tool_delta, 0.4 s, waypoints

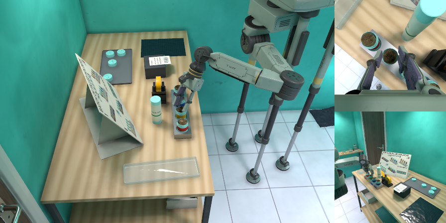R 49 933 992, -37 87 -33, -66 0 75, 40. Base. Camera 1031, -1 70 71, 100 2 0

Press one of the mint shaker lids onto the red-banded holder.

R503500494500500500505 B500500500
